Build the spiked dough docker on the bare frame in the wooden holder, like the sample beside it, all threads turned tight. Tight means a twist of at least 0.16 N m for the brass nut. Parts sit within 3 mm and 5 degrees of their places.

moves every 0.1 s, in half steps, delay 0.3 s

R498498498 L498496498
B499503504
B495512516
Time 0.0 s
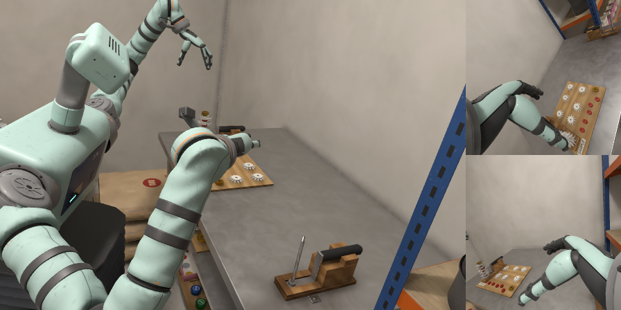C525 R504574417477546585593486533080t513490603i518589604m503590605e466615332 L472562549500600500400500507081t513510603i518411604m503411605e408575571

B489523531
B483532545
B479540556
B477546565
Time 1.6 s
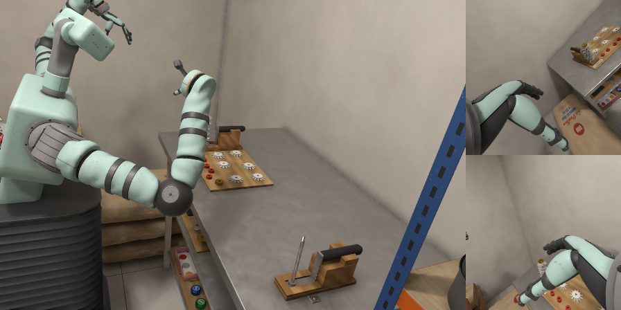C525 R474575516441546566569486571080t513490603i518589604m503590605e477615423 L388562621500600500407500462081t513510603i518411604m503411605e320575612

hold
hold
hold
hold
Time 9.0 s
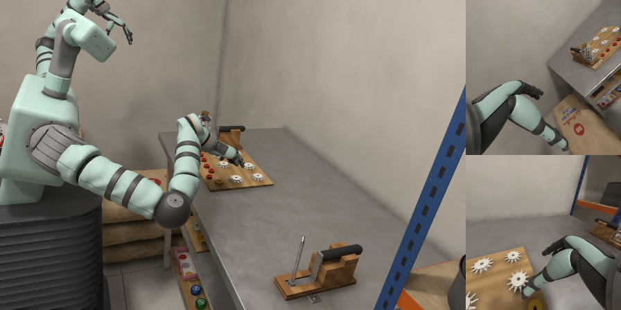C525 R514633509528578556589500455041t513502606i513574606m505536563e474627426 L387562621500600500407500462081t513510603i518411604m503411605e320575612

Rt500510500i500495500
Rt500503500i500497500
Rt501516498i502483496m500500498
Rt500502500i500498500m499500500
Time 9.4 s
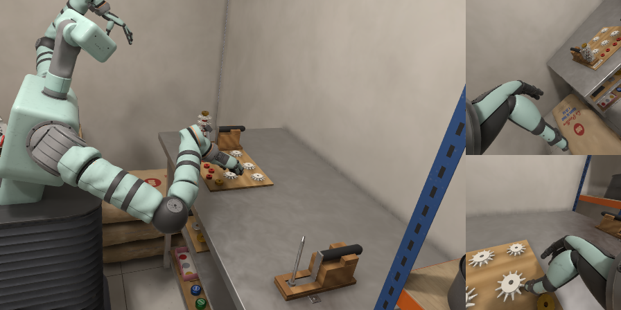C525 R515639511528578556589500455029t513508605i513564605m505536563e473630427 L387562621500600500407500462081t513510603i518411604m503411605e320575612

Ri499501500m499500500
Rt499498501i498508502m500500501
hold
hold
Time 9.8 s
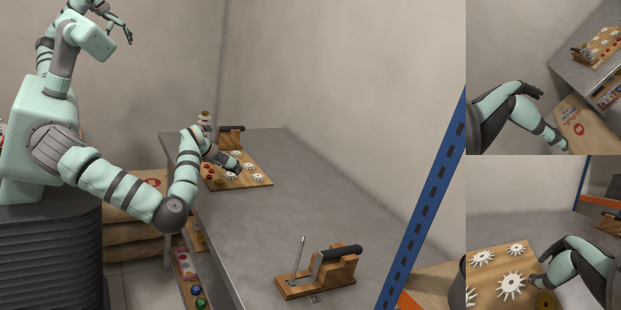C525 R515639511528578556589500455016t513518604i514556604m505536562e473630427 L387562621500600500407500462081t513510603i518411604m503411605e320575612

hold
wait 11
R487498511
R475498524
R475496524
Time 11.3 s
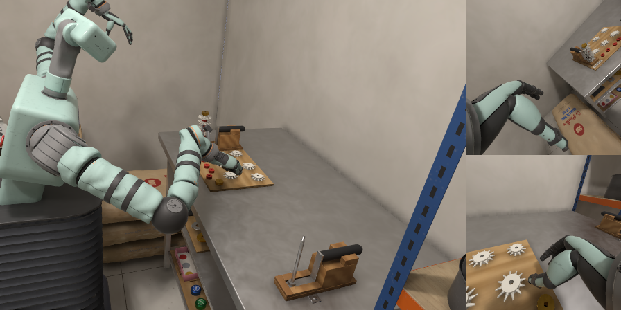C525 R515639511528578556589500455020t513516605i512562606m505536562e473630427 L387562621500600500407500462081t513510603i518411604m503411605e320575612

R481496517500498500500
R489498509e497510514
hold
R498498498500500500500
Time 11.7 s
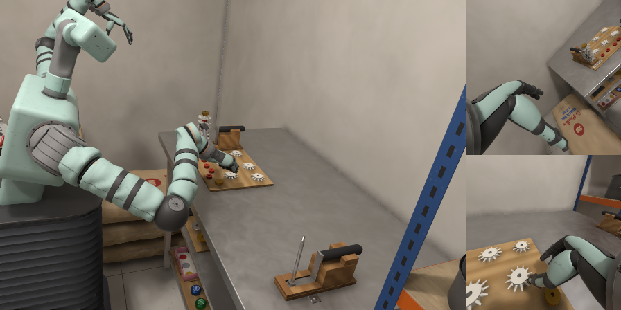C525 R511639516528578556589500455020t513516605i512562606m505536562e473631432 L387562621500600500407500462081t513510603i518411604m503411605e320575612

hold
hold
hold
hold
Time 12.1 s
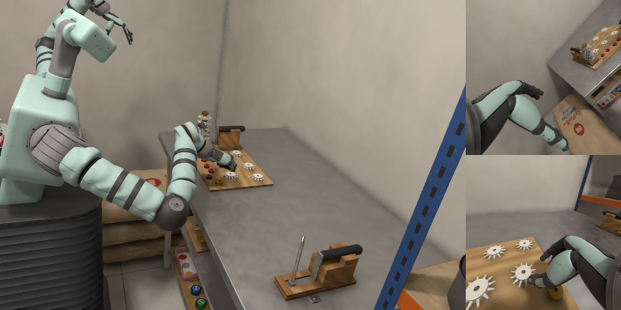C525 R510640517528578556589500455020t513516605i512562606m505536562e473632433 L387562621500600500407500462081t513510603i518411604m503411605e320575612

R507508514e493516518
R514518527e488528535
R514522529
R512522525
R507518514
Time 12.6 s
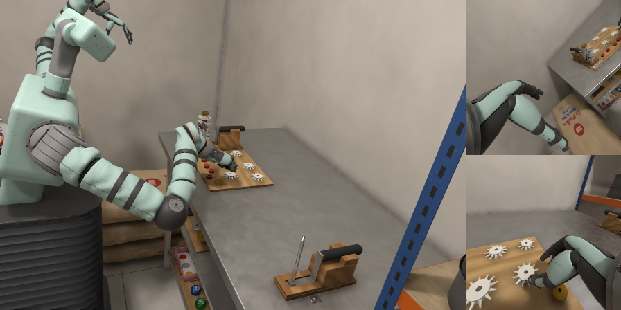C525 R511642520528578556589500455020t513516605i512562606m505536562e472635437 L387562621500600500407500462081t513510603i518411604m503411605e320575612

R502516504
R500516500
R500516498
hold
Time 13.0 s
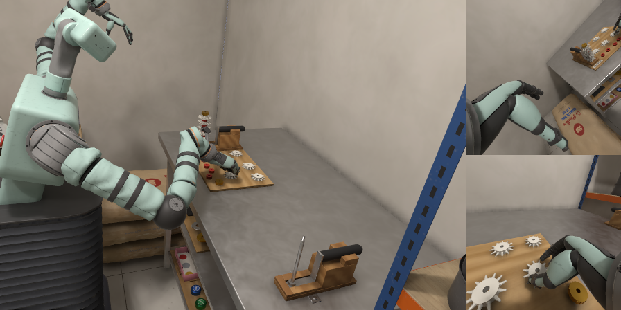C525 R513647524528578556589500455020t513516605i512562606m505536562e471637440 L387562621500600500407500462081t513510603i518411604m503411605e320575612

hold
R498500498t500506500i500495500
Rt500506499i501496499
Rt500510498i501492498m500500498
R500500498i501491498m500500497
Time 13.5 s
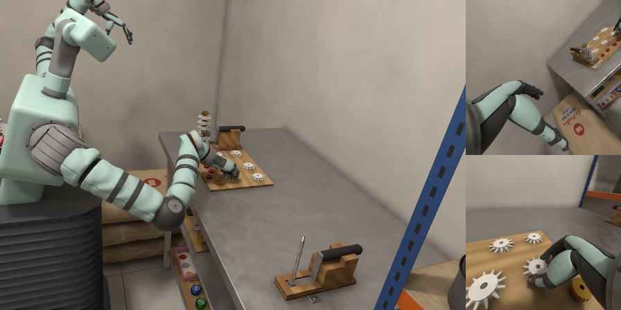C525 R513649524528578556589500455020t513516605i512562606m505536562e470638439 L387562621500600500407500462081t513510603i518411604m503411605e320575612

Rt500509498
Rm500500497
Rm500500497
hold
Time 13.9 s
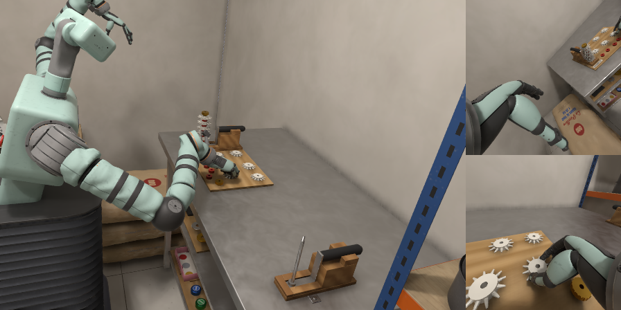C525 R513649524528578556589500455016t514520605i513560605m505536561e470638439 L387562621500600500407500462081t513510603i518411604m503411605e320575612

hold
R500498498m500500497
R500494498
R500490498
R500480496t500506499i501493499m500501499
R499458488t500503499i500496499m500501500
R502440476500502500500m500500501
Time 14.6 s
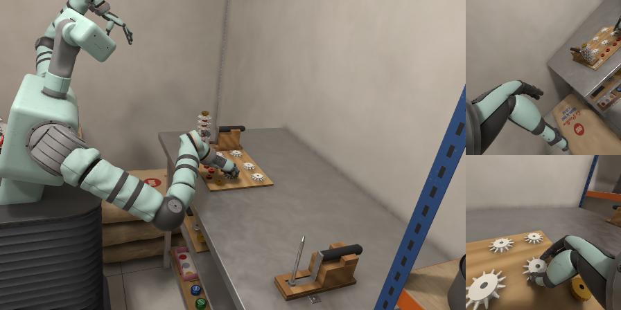C525 R514649524528578556589500455016t513520604i513560605m505537555e471638440 L388562621500600500407500462081t513510603i518411604m503411605e320575612

R507444451500512500500m500500502e496508496
R511456429500522500500e476540504
R516464411500526500500e464558508
R518466401500526498500t500506500i501495500m500500501e461558513
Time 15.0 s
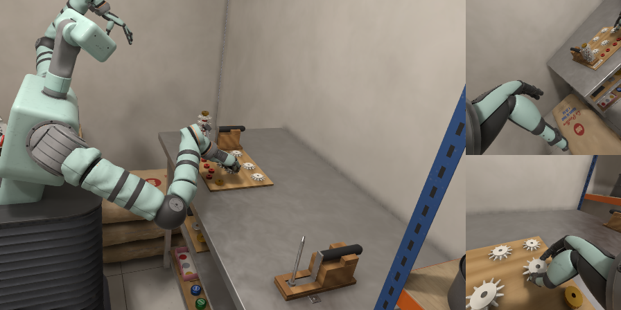C525 R514641522528578556589500455017t513519604i513560605m505537555e472636439 L387562621500600500407500462081t513510603i518411604m503411605e320575612

R517468397500526498500t500506499e461554523
R519468395498528500500t500507499i501494499m500500499e464544532
R519468395498528500500t501508498i501492498e470530536
R517468397500528500500i501491498m500500498e480518535
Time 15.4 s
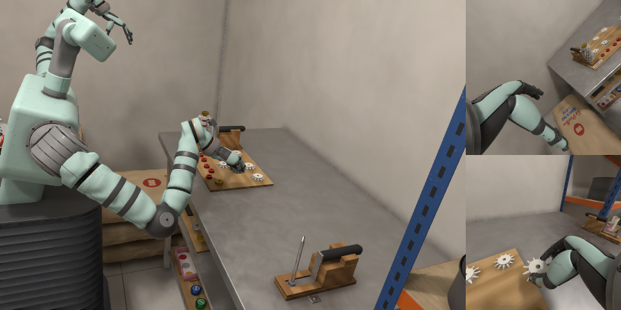C525 R518632501539577550579500439017t513520604i513560605m505537556e463649442 L387562621500600500407500462081t513510603i518411604m503411605e320575612

R517468395498528500500m500500498e490508531
R519468397498528498500e503496514
R519468397498528498500e510488503
R519466395498528500500e517482491
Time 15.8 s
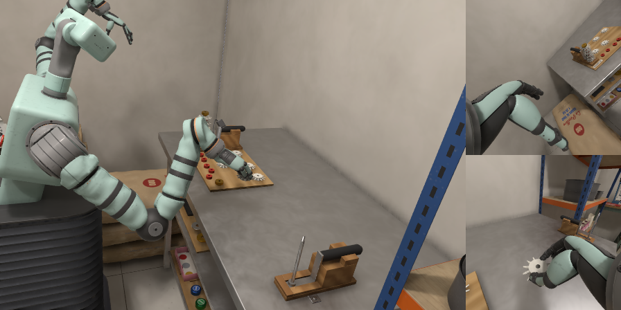C525 R522626480546577543567501426016t513520604i513560605m505537555e458654448 L387562621500600500407500462081t513510603i518411604m503411605e320575612

R519466397500528500500e525476476
R519466397500528500500
R519466395498526500500e524474472
R519466397498526498500
